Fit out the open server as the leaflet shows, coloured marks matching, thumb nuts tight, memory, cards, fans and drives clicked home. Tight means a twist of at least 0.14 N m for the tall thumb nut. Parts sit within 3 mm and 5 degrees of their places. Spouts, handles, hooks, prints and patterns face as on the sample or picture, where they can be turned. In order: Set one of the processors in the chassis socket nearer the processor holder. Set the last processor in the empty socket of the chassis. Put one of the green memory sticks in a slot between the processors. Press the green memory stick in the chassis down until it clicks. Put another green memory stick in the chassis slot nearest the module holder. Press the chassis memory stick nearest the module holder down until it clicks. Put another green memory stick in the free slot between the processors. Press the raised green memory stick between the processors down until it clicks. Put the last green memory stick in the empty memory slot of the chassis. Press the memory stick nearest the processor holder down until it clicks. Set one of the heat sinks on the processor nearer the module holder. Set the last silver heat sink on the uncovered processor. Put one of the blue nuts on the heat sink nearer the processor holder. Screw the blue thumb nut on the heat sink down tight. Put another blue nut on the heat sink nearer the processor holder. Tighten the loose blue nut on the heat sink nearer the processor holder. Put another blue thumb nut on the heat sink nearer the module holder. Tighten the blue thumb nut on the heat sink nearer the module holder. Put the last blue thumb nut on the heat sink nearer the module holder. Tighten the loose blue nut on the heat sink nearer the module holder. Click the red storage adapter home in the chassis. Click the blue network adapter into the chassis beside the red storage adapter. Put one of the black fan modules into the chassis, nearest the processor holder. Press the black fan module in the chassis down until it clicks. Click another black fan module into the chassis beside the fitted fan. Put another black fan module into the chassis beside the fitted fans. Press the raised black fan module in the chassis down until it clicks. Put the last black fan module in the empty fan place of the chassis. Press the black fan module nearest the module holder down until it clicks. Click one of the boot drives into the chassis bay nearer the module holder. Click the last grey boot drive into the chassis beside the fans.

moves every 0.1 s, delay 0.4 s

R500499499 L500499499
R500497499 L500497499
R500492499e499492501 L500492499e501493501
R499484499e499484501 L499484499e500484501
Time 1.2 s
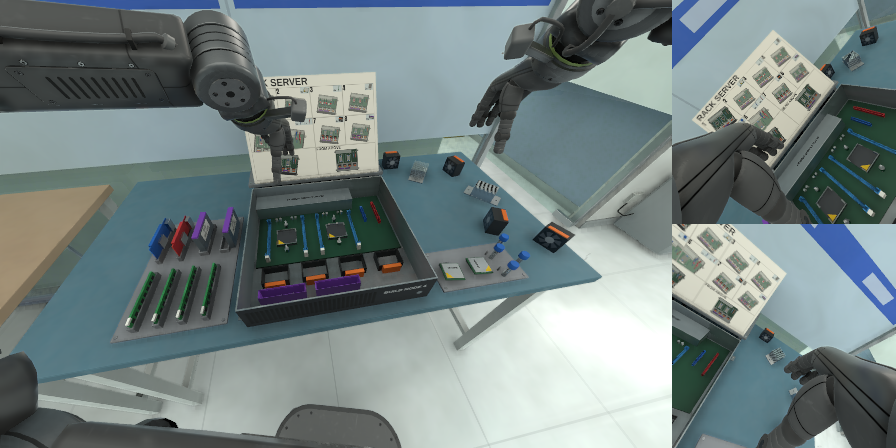C546 R564540343500600500508500600081t513490603i518589604m503590605r489590602l476588586e608507259 L474557347500600500492500400080t513510603i518411604m503410605r489410602l476412586e406509286

R499475498e499476501 L499475498e500477501
R499468498e499473502 L499469498e501473500
R500467498e499473501 L500468498e501473500
R500470499e499473502 L500470499e501473501
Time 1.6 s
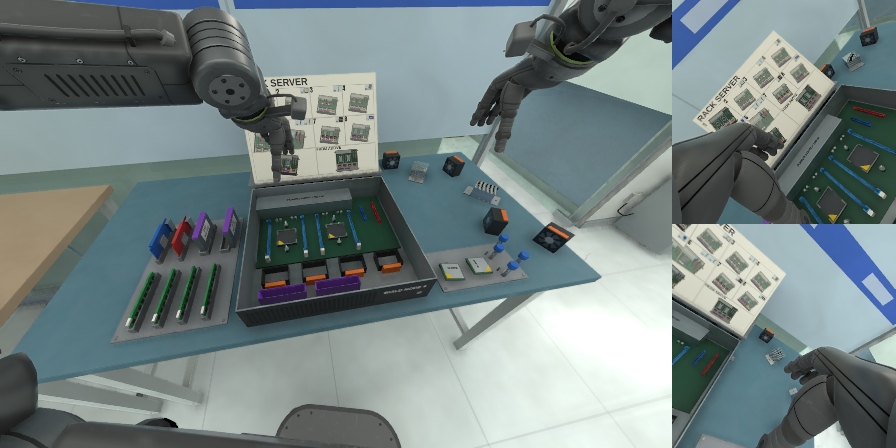C546 R564540343500600500508500600081t513490603i518589604m503590605r489590602l476588586e608507259 L475557347500600500492500400080t513510603i518411604m503410605r489410602l476412586e406510285

R500472499e499473501 L500472499e501474501
R499474499e499474501 L500474499e501474501
R499475499e499475501 L500475499e501475501
R499475499e500475501 L500475499e501476501
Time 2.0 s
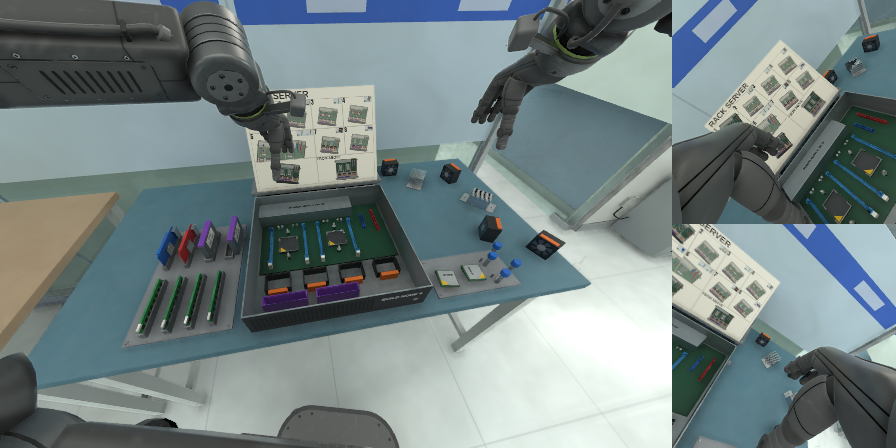C546 R564539343500600500508500600081t513490603i518589604m503590605r489590602l476588586e608507260 L474555346500600500492500400080t513510603i518411604m503410605r489410602l476412586e406510285

R500475499e500475501 L500475499e500475501
R500475499e500475501 L499475499e500475501
R500478498e501476501 L499478499e500476502
R500484498e501480501 L499484499e500481502
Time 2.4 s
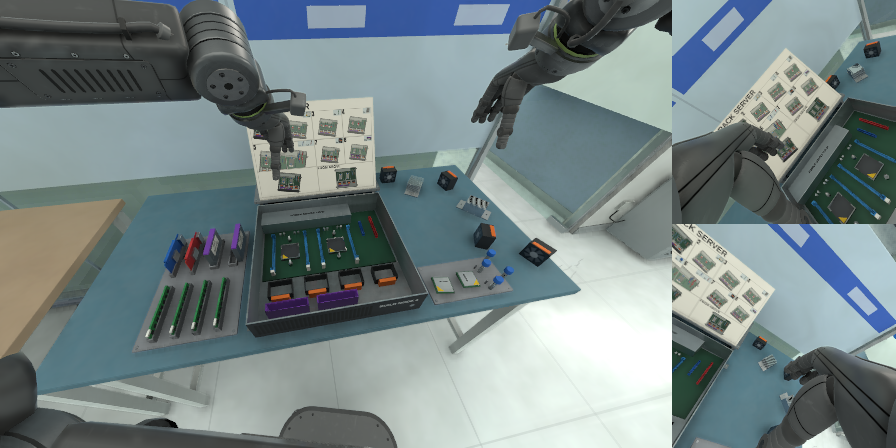C546 R564539343500600500508500600081t513490603i518589604m503590605r489590602l476588586e607507259 L474555346500600500492500400080t513510603i518411604m503410605r489410602l476412586e406510285

hold
hold
hold
R499499499
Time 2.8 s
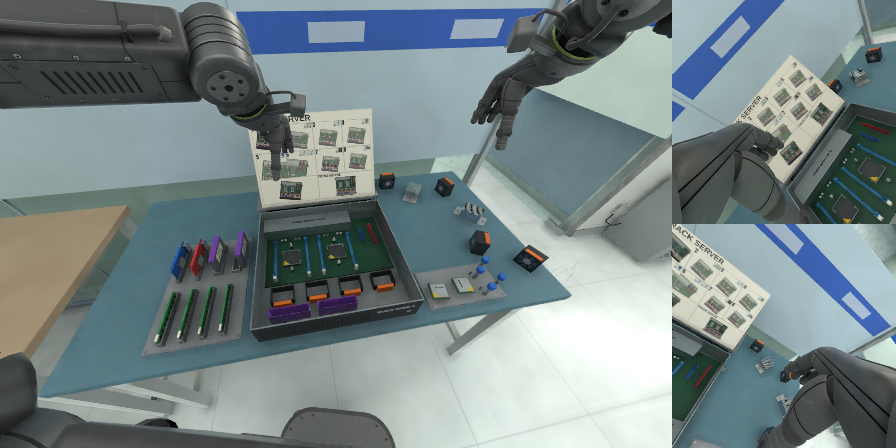C546 R564539343500600500508500600081t513490603i518589604m503590605r489590602l476588586e608507259 L474556347500600500492500400080t513510603i518411604m503410605r489410602l476412586e406510285

hold
L500499498
hold
R500499499 Li501500500r500506501l500501500
Lm501500500r500528499l501515506
Li502500500r501552479l504541500
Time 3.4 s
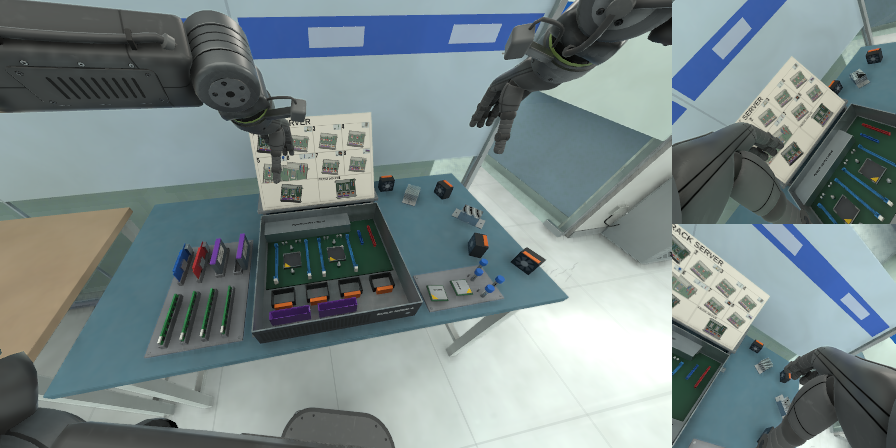C546 R564541343500600500508501600081t513490603i518589604m503590605r489590602l476588586e608507259 L474557347500600500492500400080t513510603i518411604m503410605r489410602l476412586e406509285

Lm502500500r502547457l506552478
Lr500525460l504536462
Lr500504477
Lr501500491l500500485
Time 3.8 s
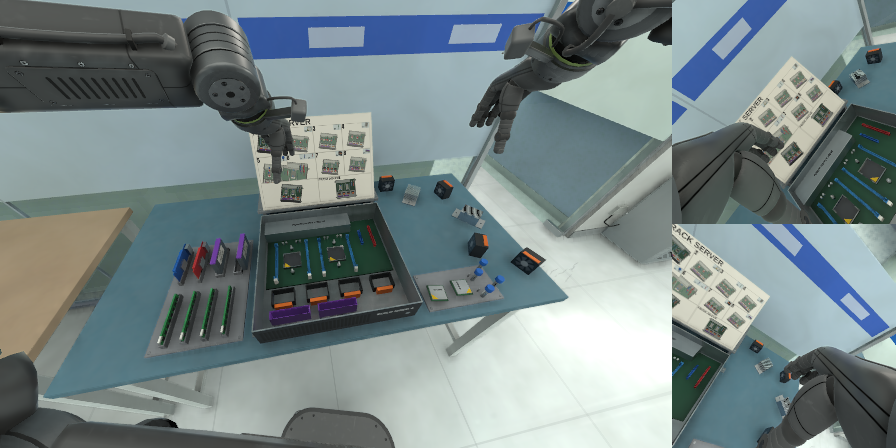C546 R564540343500600500508500600081t513490603i518589604m503590605r489590602l476588586e608507259 L474557346500600500492500400080t513510603i518411604m504410605r489420603l477416588e406509286

Ll501500496
R502505499 L504503498t500495501i500508501m500505500l501500496
R507516499 L512510496500499500500t500490501m500511500r500500499
R514530500 L523521494500498500500t500492501i500506500m500510500
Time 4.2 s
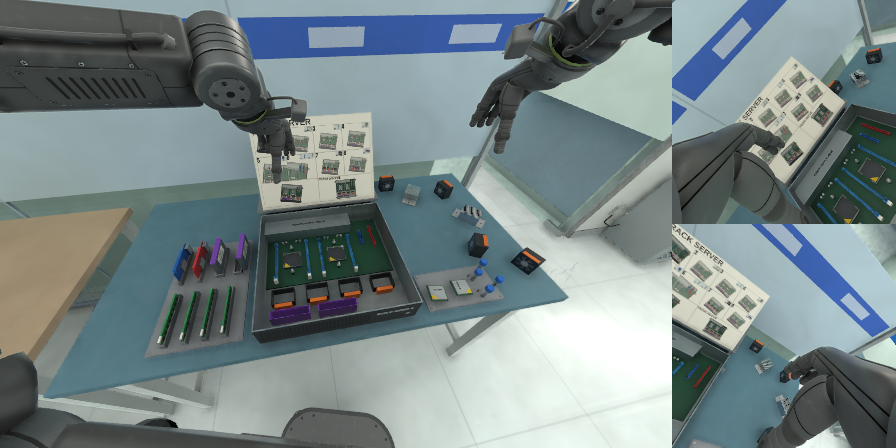C546 R564540343500600500508500600081t513490603i518589604m503590605r489590602l476588586e608507259 L474557346500600500492500400080t513511603i520411604m505410605r491466560l482468557e406509286

R521544500 L534531492500497500500t500494500i500504500m500505500
R527554501e522534500 L542538491500497500500t500495500e537499524
R528559501e524541499 L546541490500497500500t500486501i500508501m500506500r500499498l500500498e544500525
R529560501e523544499 L546542490501496500500t499500500i500501500m500501500r500499500l500500499
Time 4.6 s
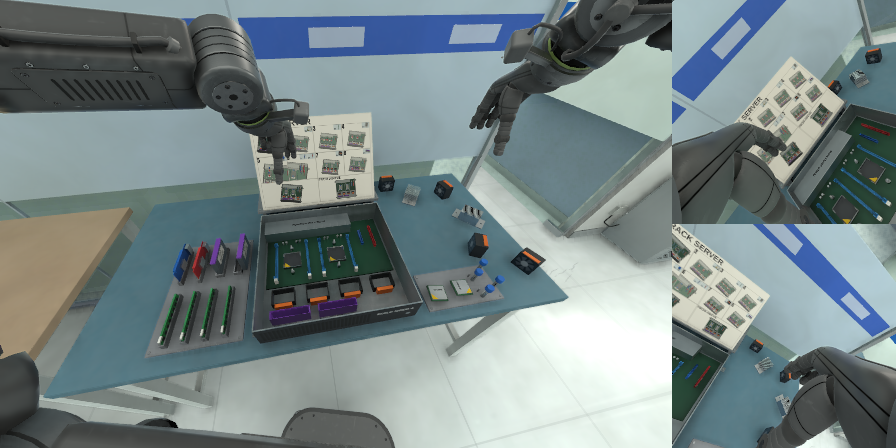C546 R565542343500600500508500600081t513490603i518589604m503590605r489590602l476588586e609508259 L476558346500600500493500400076t513505604i520418605m505416605r492467556l482467551e407509286

R528560500e520542497 L546543489501496500500t500503500l500500501
R527560500e517540496 L545543489500496499500r500500501l500500501
R526561500 L545543489500497499500
R525560501 L544543490500497499500
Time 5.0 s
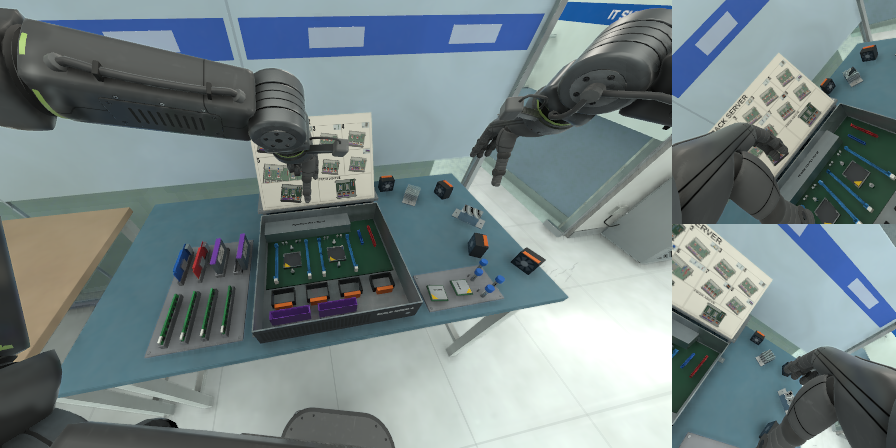C546 R573559344500600500508500600081t513490603i518589604m503590605r489590602l476588586e616518259 L489570344500600500496500400061t513496605i520423606m505422605r492466555l482467550e418509294

R523558501e508530498 L543544490501497499500
R520553500501500499500 L542545490501496499500
R514544500 L541547490500496499500
R508531499 L538548491500497500500
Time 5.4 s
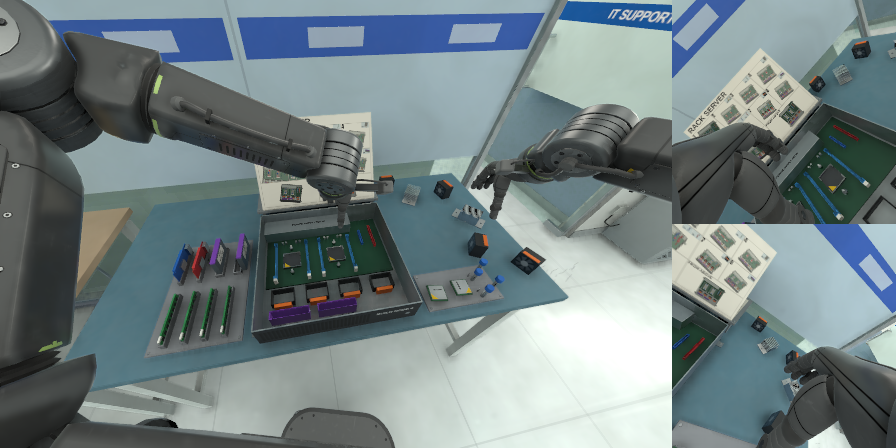C546 R582580344500600499508501600081t513490603i518589604m503590605r489590602l476588586e622532257 L504585341500600500501500400064t513499605i520422605m505422605r492466556l482467550e436512302

R503516499 L533548492500498500500e535551512
R500506499 L525546493e523558512
L516539495501498499500e511555510
L508529498e506541506
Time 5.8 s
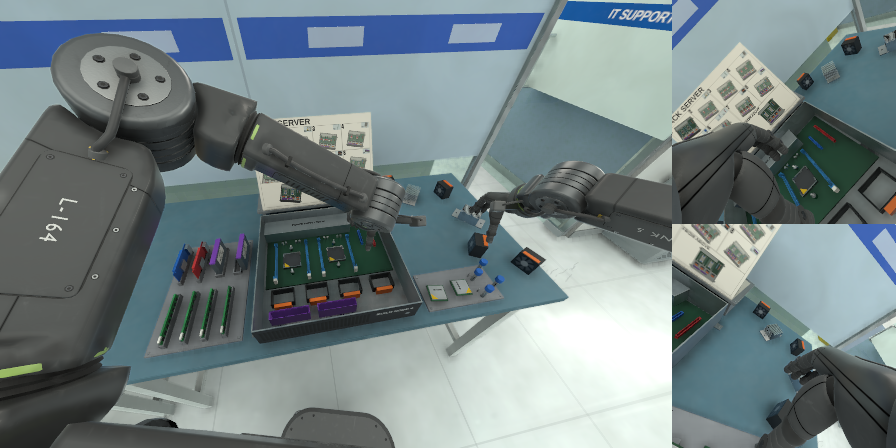C546 R590599345500600500508500600081t513490603i518589604m503590605r489590602l476588586e624541256 L519601338500600500506500400064t513499605i520422605m505422605r492466556l482467550e454521308

L502516499e502523503
Le498512502
hold
L499499499
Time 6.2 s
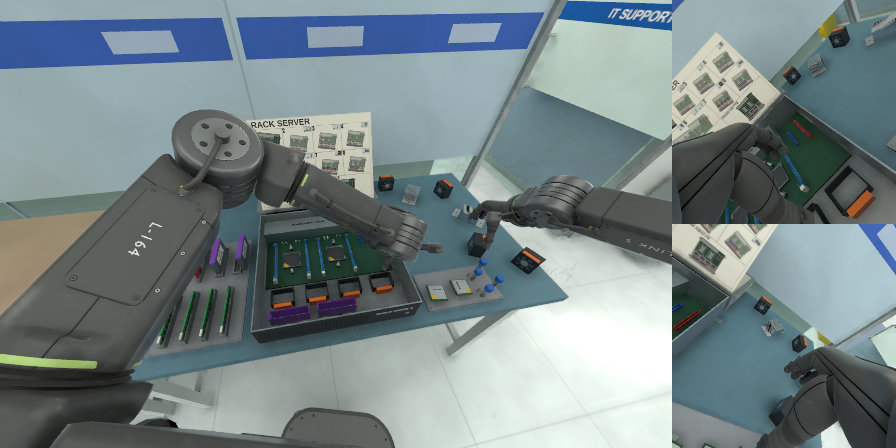C546 R591604345500600500508500600081t513490603i518589604m503590605r489590602l476588586e624542257 L530617336499600500508500400064t513499605i520422605m505422605r492466556l482467550e463538312

hold
hold
hold
R498497498 L498498499
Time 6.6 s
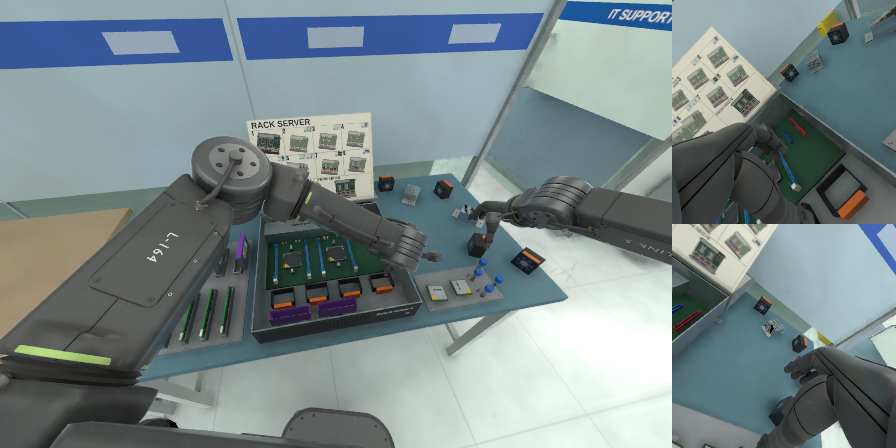C546 R591604345500600500508500600081t513490603i518589604m503590605r489590602l476588586e624542257 L531622335500600500509500400064t513499605i520422605m505422605r492466556l482467550e464545313

hold
hold
R498499499
hold
hold
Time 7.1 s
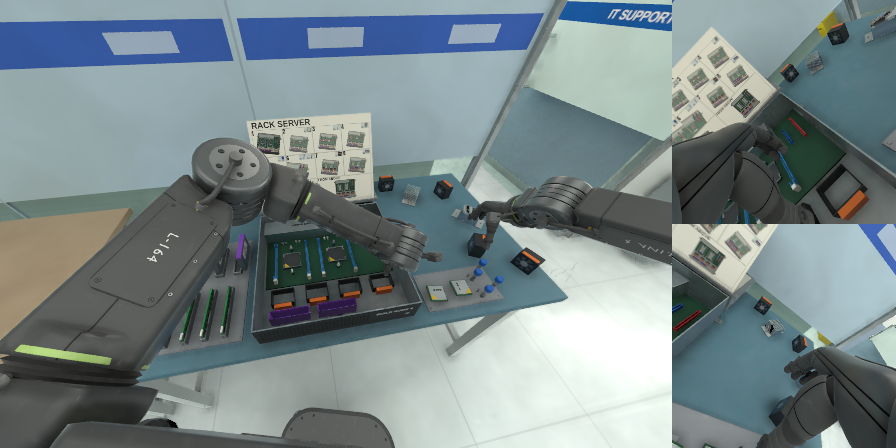C546 R590604345500600500508500600081t513490603i518589604m503590605r489590602l476588586e624542257 L531622335500600500509500400064t513499605i520422605m505422605r492466556l482467550e464545313

B500498500
B500491500
B501481500
L501500498 B501470499
B502461499
B502453499
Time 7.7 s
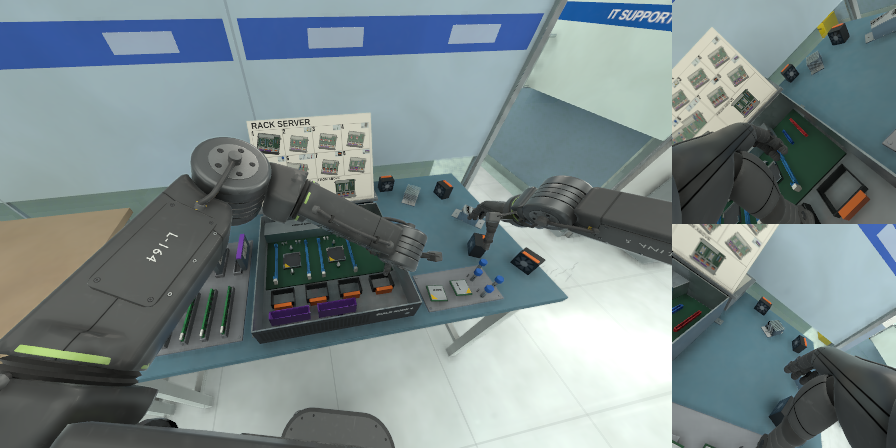C546 R590604345500600500508500600081t513490603i518589604m503590605r489590602l476588586e624542257 L531621336500600500509500400064t513499605i520422605m505422605r492466556l482467550e464545313

B502446499
L500499499 B502442499
B502441499
B502442499
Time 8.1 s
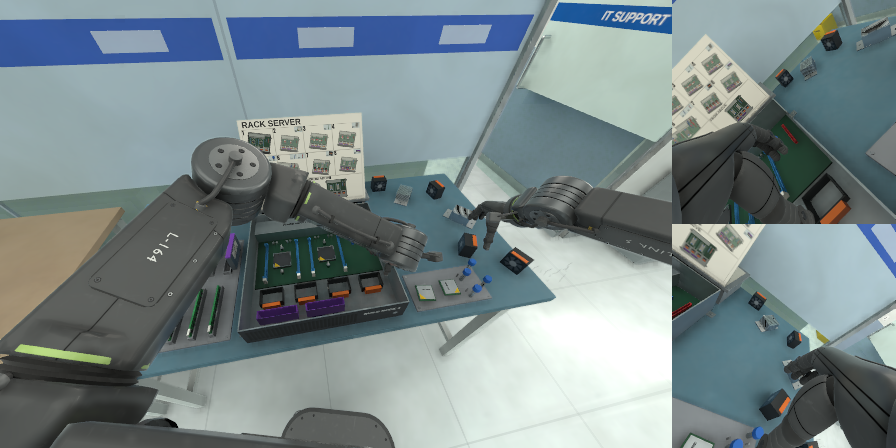C546 R591604345501600500508500600081t513490603i518589604m503590605r489590602l476588586e625542257 L531621335500600500508500400064t513499605i520422605m505422605r492466556l482467550e465545313

B502445498
B502450499
B501456499
B501464499
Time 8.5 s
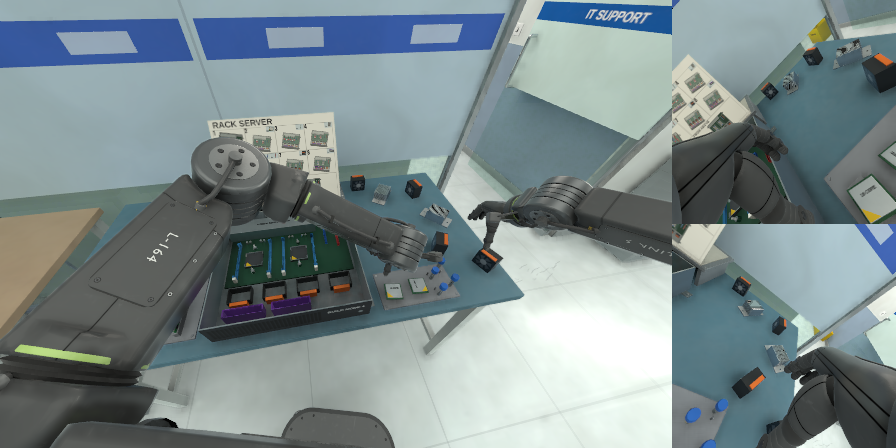C546 R590604345500600500508500600081t513490603i518589604m503590605r489590602l476588586e624542257 L531621335500600501509501400064t513499605i520422605m505422605r492466556l482467550e463545313

B501474499
B501485500
hold
hold
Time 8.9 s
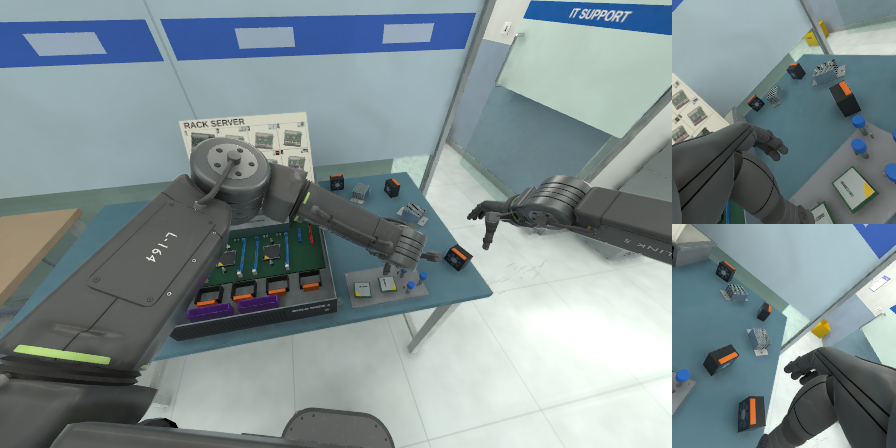C546 R590604345500600500508500600081t513490603i518589604m503590605r489590602l476588586e623542257 L530621335500600500509500400064t513499605i520422605m505422605r492466556l482467550e462545313

hold
hold
hold
hold
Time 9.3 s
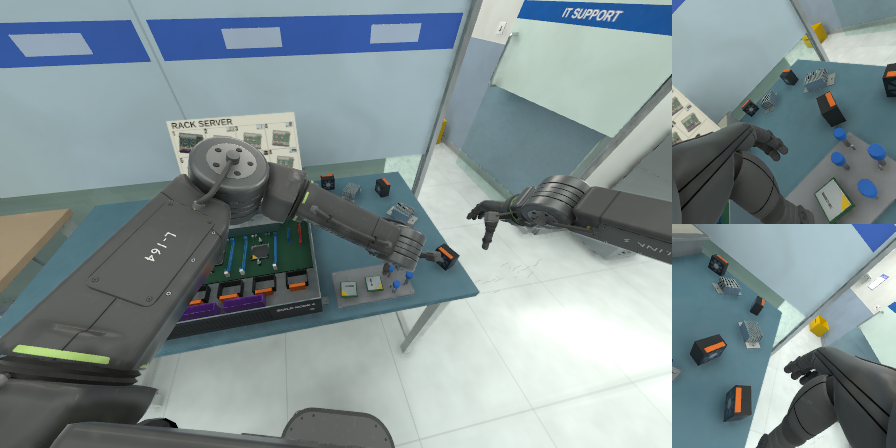C546 R589604345500600500508500600081t513490603i518589604m503590605r489590602l476588586e622542257 L529621335500600501509501400064t513499605i520422605m505422605r492466556l482467550e461545313

hold
hold
L498513499e500518501
Re500503501 L499528500e497538502
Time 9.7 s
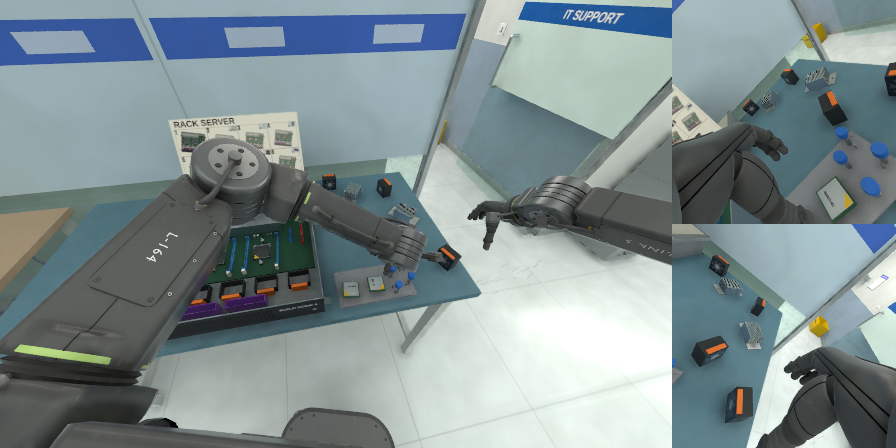C546 R590604345500600500508500600081t513490603i518589604m503590605r489590602l476588586e624542257 L531621335500600500508500400064t513499605i520422605m505422605r492466556l482467550e464545313

L500545500e497554500
L499553501e498559496
L499551500e500553493
L498542499e500541493
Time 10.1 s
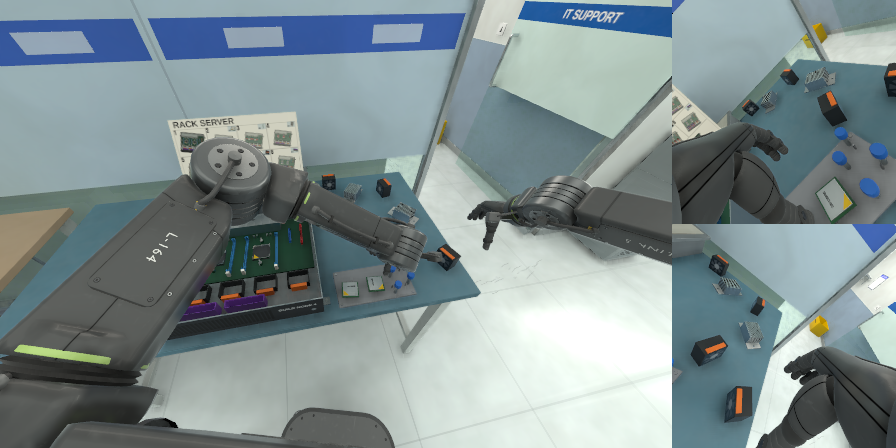C546 R590604345500600500508500600081t513490603i518589604m503590605r489590602l476588586e624542257 L531622335500600501508501400064t513499605i520422605m505422605r492466556l482467550e463546313

L499525498e500524495
L499512499e500513497
hold
hold
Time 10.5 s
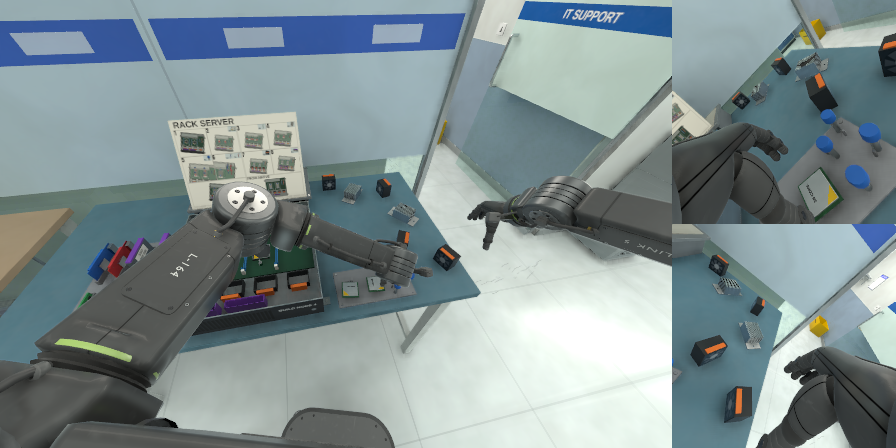C546 R590604345500600500508500600081t513490603i518589604m503590605r489590602l476588586e624543257 L531639336500600500509500400064t513499605i520422605m505422605r492466556l482467550e462565312

hold
L498505500
L497512501499500500500
L497518501e499517495
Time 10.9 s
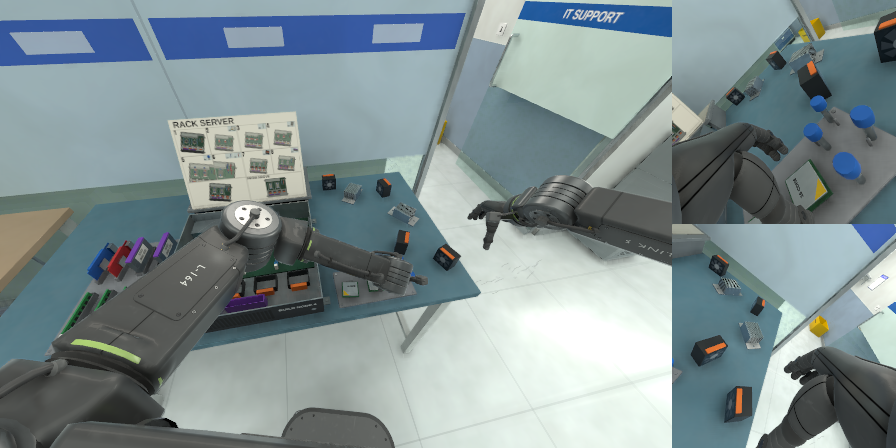C546 R590604345500600500508500600081t513490603i518589604m503590605r489590602l476588586e624543257 L531645336500600500509500400064t513499605i520422605m505422605r492466556l482467550e463571311

L498519501e499522493
L499517500e499521493
L499513500e500517494
L499508499e499511496
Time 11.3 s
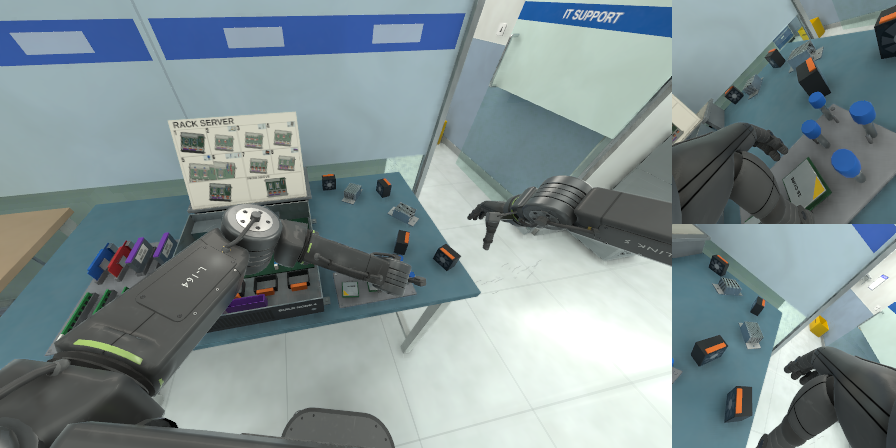C546 R590604345500600500508500600081t513490603i518589604m503590605r489590602l476588586e624543257 L530648336500600500509500400064t513499605i520422605m505422605r492466556l482467550e463572310

hold
hold
hold
L499500502501500499500t500499500i500503500m500503500
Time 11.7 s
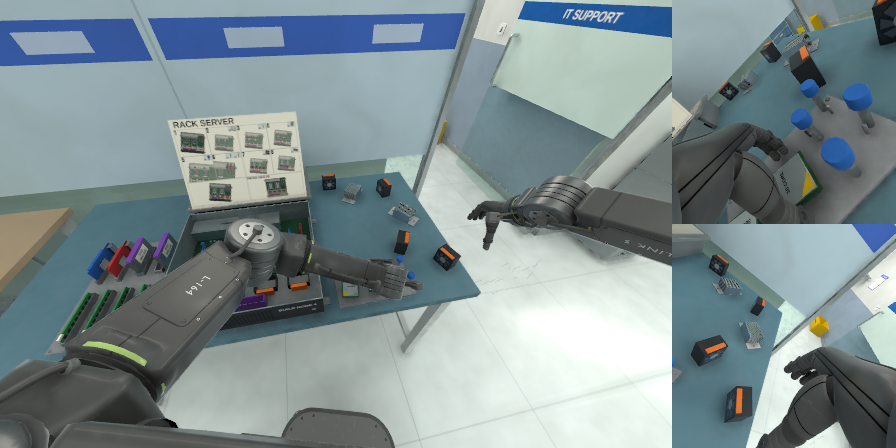C546 R590604345500600500508500600081t513490603i518589604m503590605r489590602l476588586e624543257 L530654337500600499509499400064t513499605i520422605m505422605r492466556l482467550e462578308

L499500504t500493500i500508500m500508500
L499500504t500490500i500505500m500505500
L499499502i500505500m500505500
Lt500497500i500504500m500505500
Lt500501500i500501500m500501500
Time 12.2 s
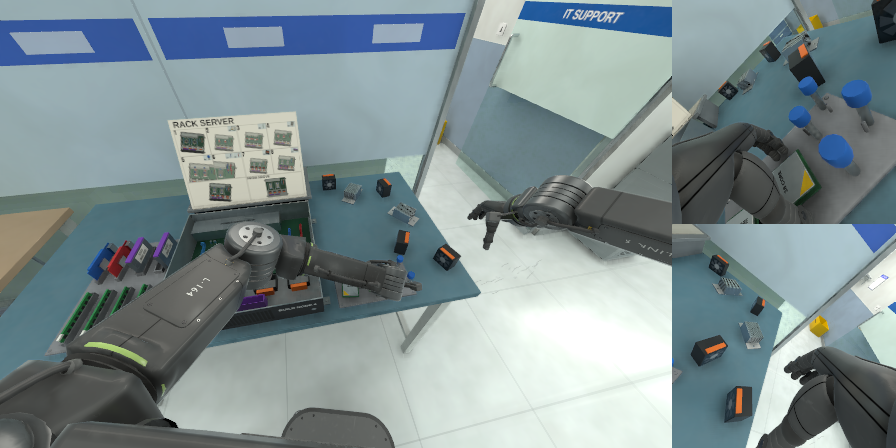C546 R590604345500600500508500600081t513490603i518589604m503590605r489590602l476588586e624543257 L530654337500600500508500400063t513499605i520423605m505423605r492466556l482467550e462580308

Lt500496500i500502500m500502500r500500499l500500499
Lt500494500r500500497l501500498
Lt500494499i500503500m500503499
Li500504500m500504499l501500498
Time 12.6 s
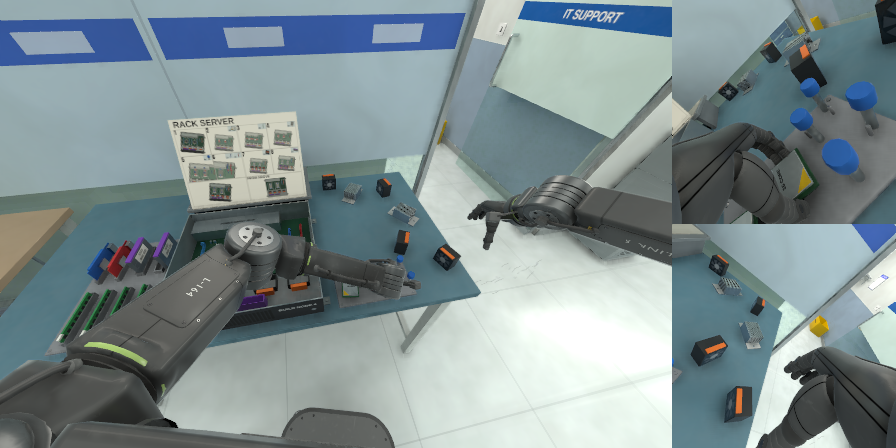C546 R590604345500600500508500600081t513490603i518589604m503590605r489590602l476588586e624543257 L530654338500600500508500400048t513491605i520430605m505430605r492466556l482467550e462580308

Lt500495499i500505500r500500498l500500498
L499497499t500494500r500500498l500500498
L498486499t501493500r500500498
L496472500500502500500r500499498l500499498e494478509
L488457503500505500500e483463514
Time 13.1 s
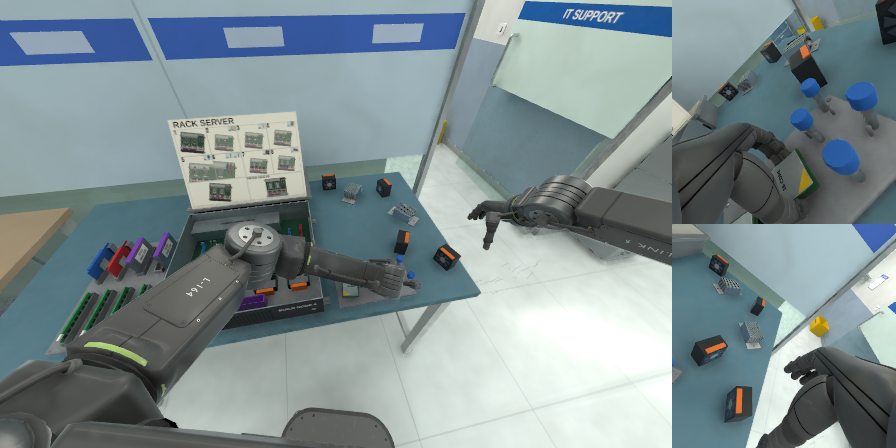C546 R590604345500600500508500600081t513490603i518589604m503590605r489590602l476588586e624543257 L530654338501600500509500400047t513490604i520431605m505431605r492466553l483467548e462580308

L477449506500509500500e469455516
L464452510500515500500e452458513
L454461513500520500500e441462508
L447473515500523500500e435472501
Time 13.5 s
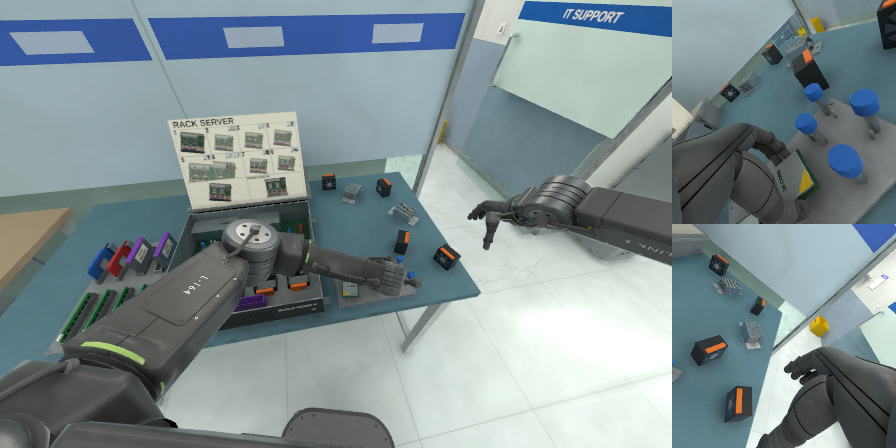C546 R590604345500600500508500600081t513490603i518589604m503590605r489590602l476588586e624543257 L530651338501600500508500400046t513490605i520431605m505431605r492466551l482467546e461578309

L445483515500524500500e433482494
L445491515500524501500e437486489
L446496515500524501500
L446498515500523500500
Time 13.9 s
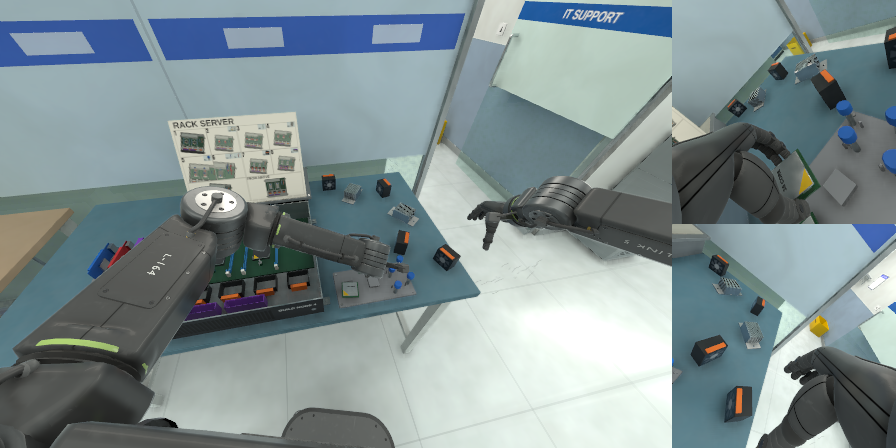C546 R590604345500600500508500600081t513490603i518589604m503590605r489590602l476588586e624543257 L520635341501600501493501400046t513490605i520431605m505431605r492465550l482466545e446563314

L445499515500523500500
L445499515500523500500e460481482
Re499497502 L445499516500524500500e470477484
Re499499502 L446500515499524500500e475480485
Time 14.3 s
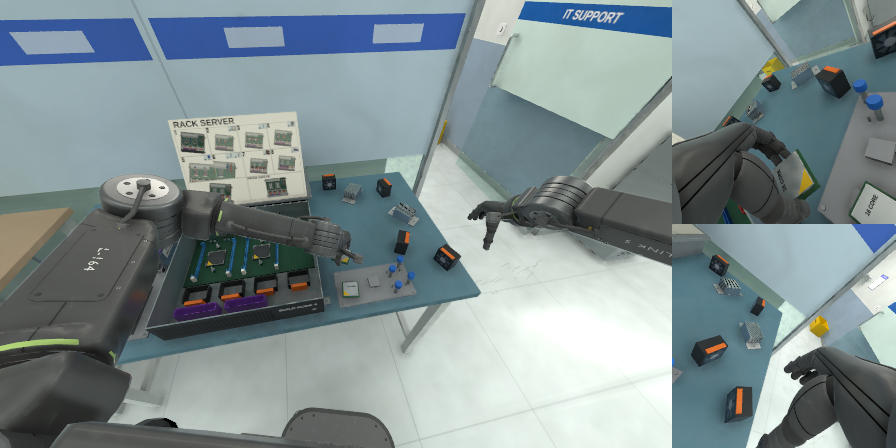C546 R590604345500600500508500600081t513490603i518589604m503590605r489590602l476588586e625543256 L502631347500600501465501406046t513490605i520431605m505431605r492465550l482466545e425557311

Re499501502 L446499516500523500500e475493484
L447498517501523500500e475509481
L447498517501523500500
L447501515500524500500
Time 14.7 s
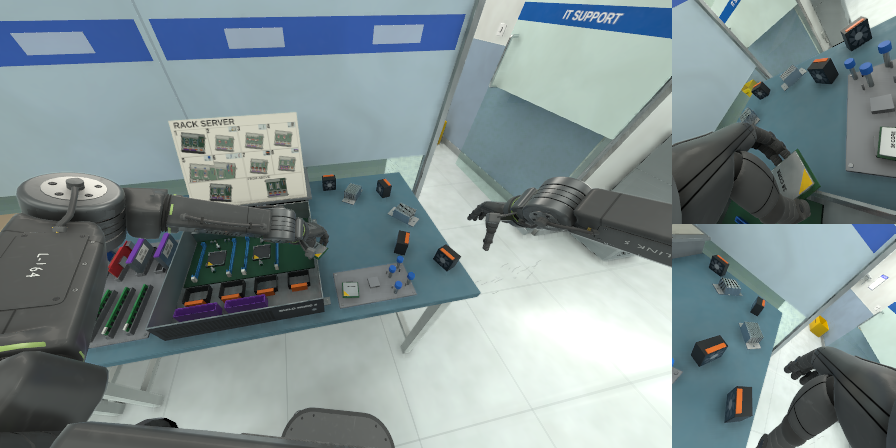C546 R591604345500600500508500600081t513490603i518589604m503590605r489590602l476588586e625543257 L483632352500600500440500420046t513490605i520431605m505431605r492465550l482466545e410552304

L447503514500525499500
L447508514500525499500
L448514515501525499500
L453525514501522500500
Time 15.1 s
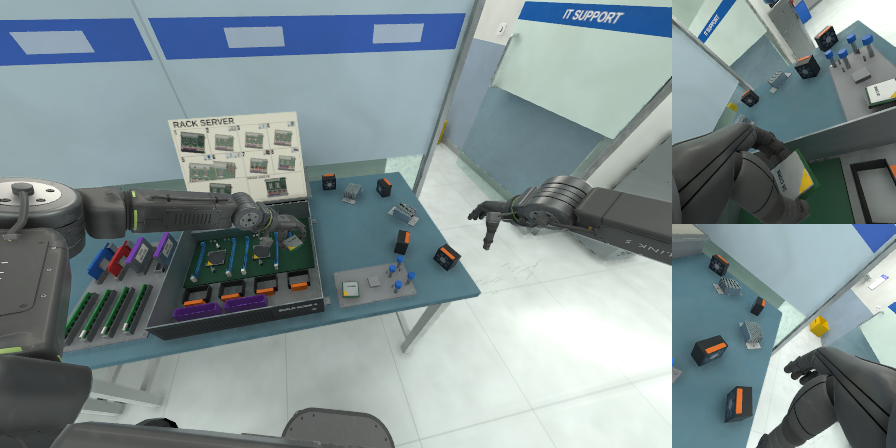C546 R591604345500600500508500600081t513490603i518589604m503590605r489590602l476588586e625543257 L465631358500600500421500439046t513490605i520431605m505431605r492465550l482466545e400552298

L460534511501519500500
L473538507501513501500e528526514
L485534503501508501500
L494522500
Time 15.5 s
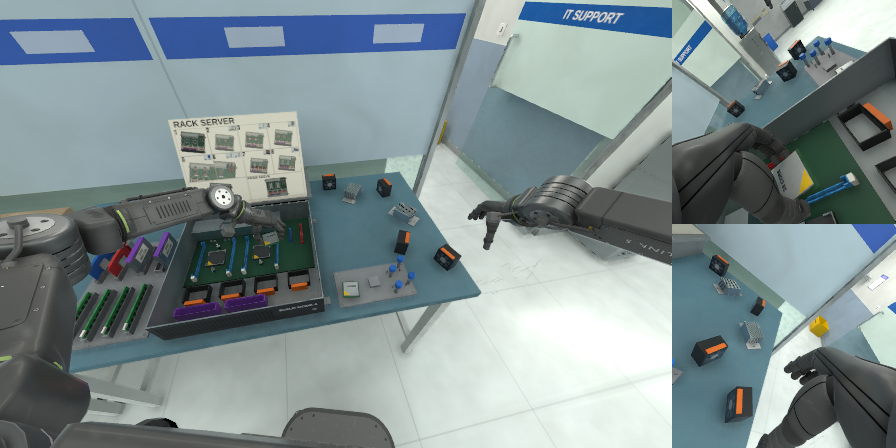C546 R591604345500600500508500600081t513490603i518589604m503590605r489590602l476588586e625543257 L447633364500600499407500464046t513490605i520431606m505431605r492465550l482466545e397563294

L499510499
hold
hold
L500499499
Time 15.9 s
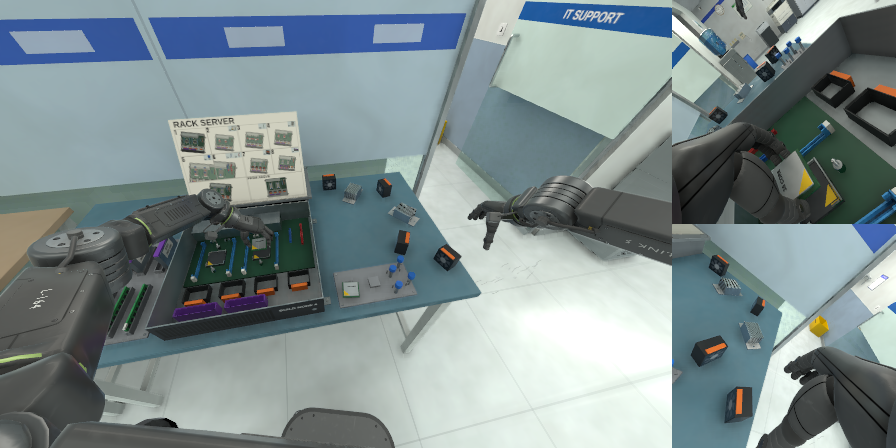C546 R591604345500600500508500600081t513490603i518589604m503590605r489590602l476588586e625543256 L436646367501600500402501481046t513490605i520431606m505431605r492465550l482466545e405572298

hold
L500501499499499500500
L501503499498499501500
L501506498
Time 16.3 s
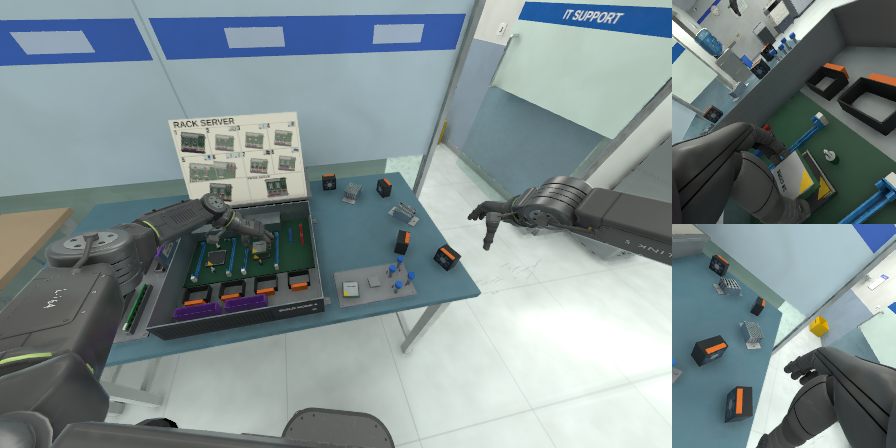C546 R591604345500600500508500600081t513490603i518589604m503590605r489590602l476588586e625543257 L435648367500600500402500482046t513490605i520431606m505431605r492465550l482466545e407574298

L501507498
L500507498
L500506499
L500505499
L500504499
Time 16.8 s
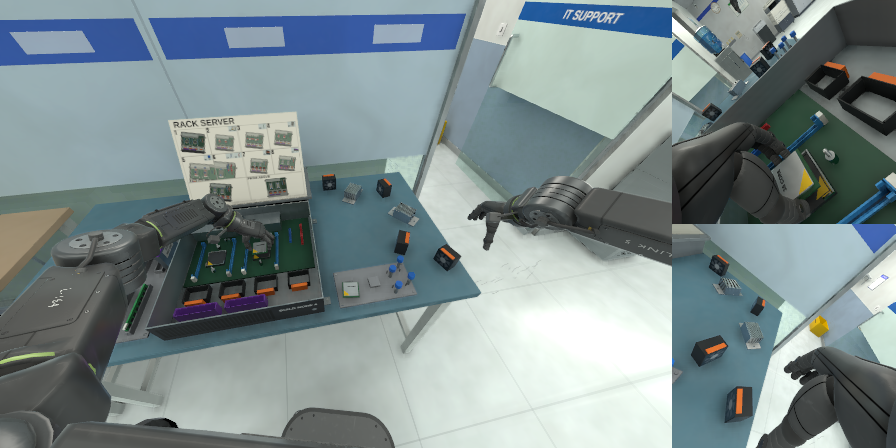C546 R591604345500600500508500600081t513490603i518589604m503590605r489590602l476588586e625543257 L435650367499600499402499481046t513490605i520431606m505431605r492465550l482466545e408575299

hold
hold
L500500498
hold
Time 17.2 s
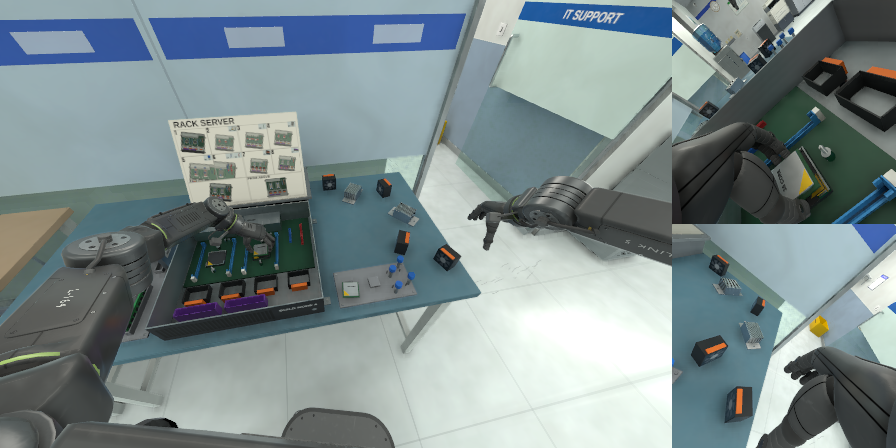C546 R591604345500600500508500600081t513490603i518589604m503590605r489590602l476588586e625543257 L435652367499600498402499481046t513490605i520431605m505431605r492465550l482466545e410576299

hold
hold
L499500499t500495500i499503500m500502501r500500499
Lt500498500i500501500m500501500r500500499
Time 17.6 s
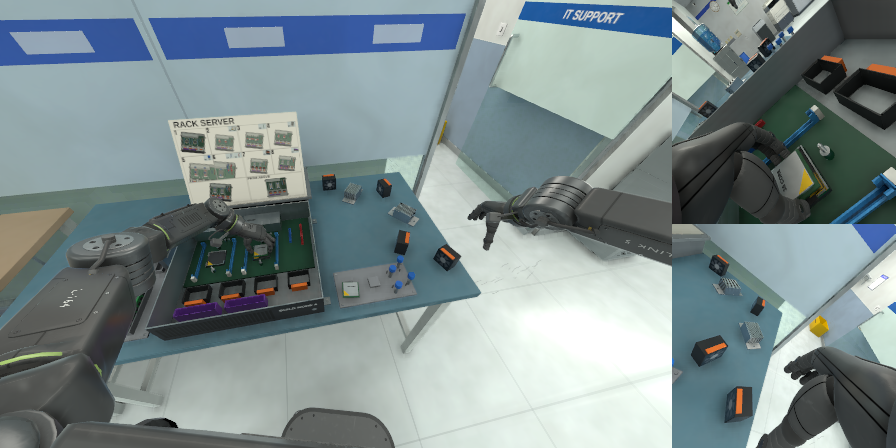C546 R591604345500600500508500600081t513490603i518589604m503590605r489590602l476588586e625543257 L435653367499600499402499481046t513490605i520431605m505431605r492465550l482466545e410577299

Lt500501500i500499500m500499500r500500501
Lt500501500m500499500r500500501
Lt500502500i500498500m500498500
Lt500502500i500497500m500497500
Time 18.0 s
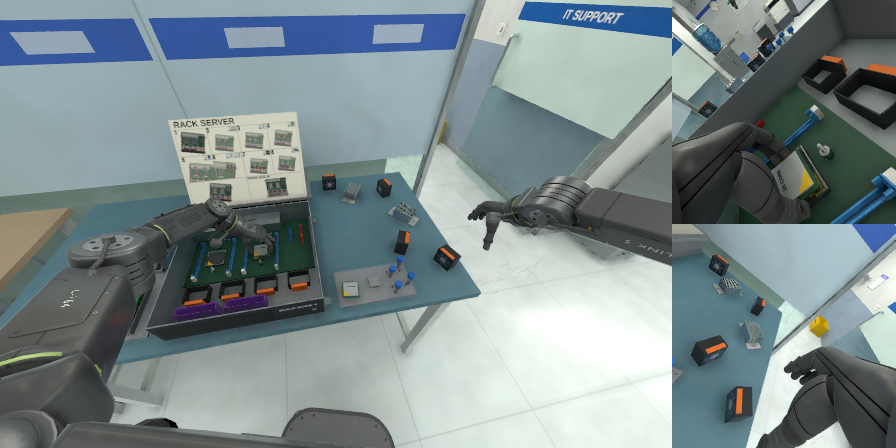C546 R591604345500600500508500600081t513490603i518589604m503590605r489590602l476588586e625543257 L435653367499600499402499481047t513491605i520431606m505431605r492465549l482466545e410577299

Lt500504500i500496500m500494500
Li500496500
L500499499i500498500r500500502l500500501
Lm500500501r500500503
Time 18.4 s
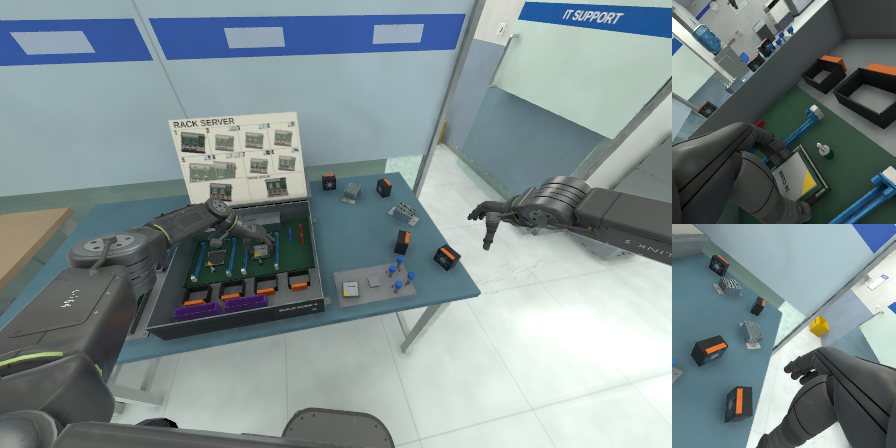C546 R591604345500600500508500600081t513490603i518589604m503590605r489590602l476588586e625543257 L435653367499600499402499481050t513493605i520430606m506430605r492465550l482466545e410577300

Ll501502503
hold
Lr500500502l500501502
Ll500500501
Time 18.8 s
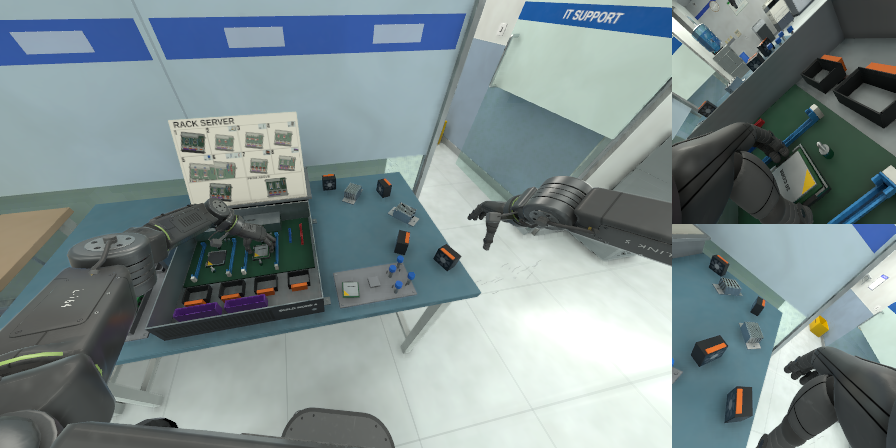C546 R591604345500600500508500600081t513490603i518589604m503590605r489590602l476588586e625543257 L435653367499600498402499481058t513496605i520426606m506425605r492465551l482466545e410577299

Ll500500501
Lr500501501l500500501
hold
hold
Ll500499501
L501499498
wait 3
L499499498501500499500t500498500i500502500m500503500
L499498498502501499500t500496500i500504500m500505500
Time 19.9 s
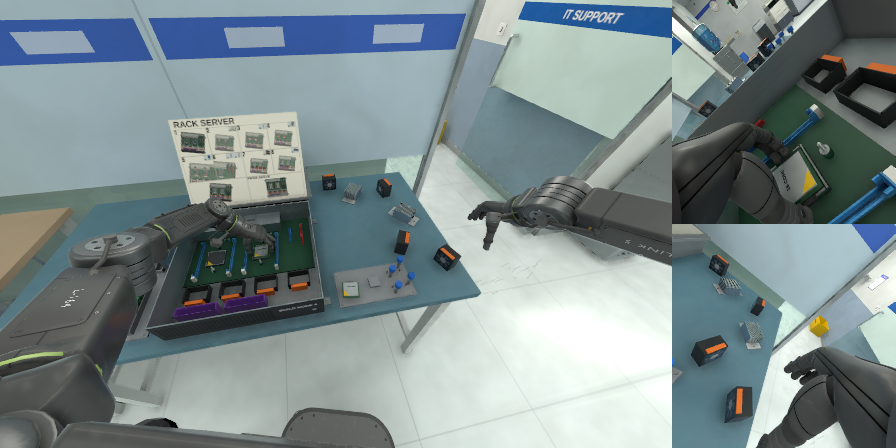C546 R591604345500600500508500600081t513490603i518589604m503590605r489590602l476588586e625543257 L435653367499600499402499481058t513496605i520426606m506426606r492466555l482467550e410577300

Lm500505500
Lt500496500i500504500m500504500
L500499498t500496500i500504500
Lt500498500i500501500
Lt500496500i500501500m500503499r500500498l500500498
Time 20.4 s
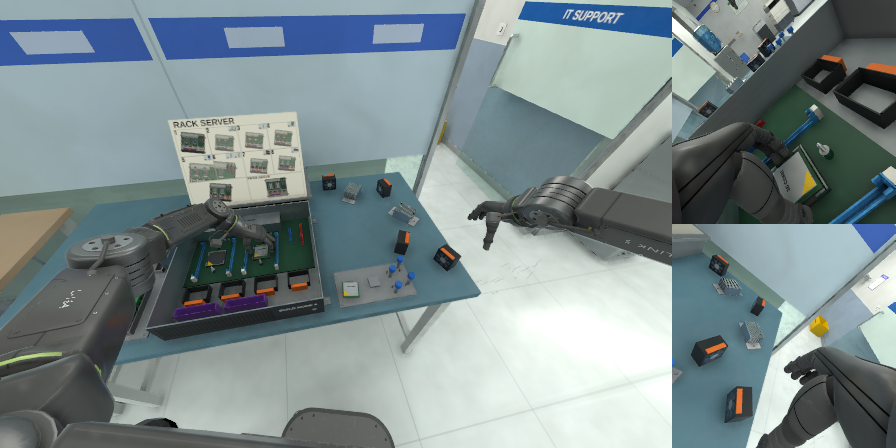C546 R591604345500600500508500600081t513490603i518589604m503590605r489590602l476588586e625543257 L435653367500600499402500481054t513495605i520428606m506428606r492466555l482467550e410577299

hold
Lt500495499i500503499m500504499r500500497l501500498
Lt500497500i500503500
Lt500499500i500501500m500501500r500500501l500500501
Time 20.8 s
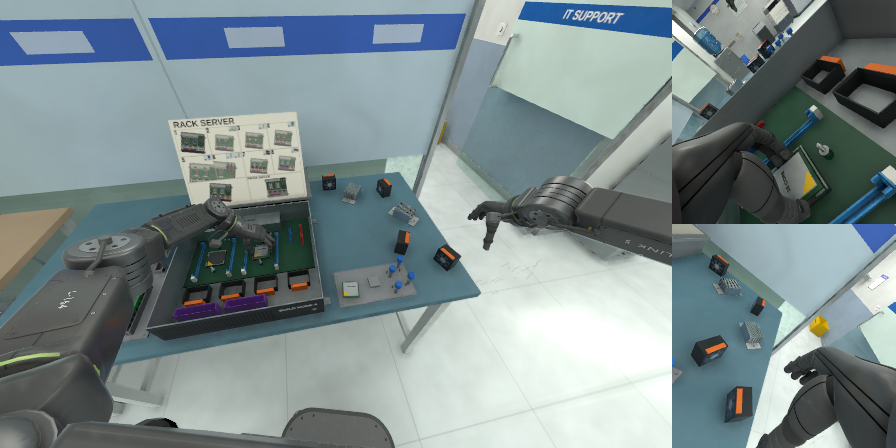C546 R591604345500600500508500600081t513490603i518589604m503590605r489590602l476588586e625543257 L435653367500600500402500482046t513490605i520431606m506431606r492466555l482467550e409577299

Lt500502500i500498500m500498500
Lt500503500i500497500m500497500
Lt500504500i500496500m500496500
Lt500504500i500496500m500496500
Lt500505500i500495500m500495500
Lr500500501l500500501
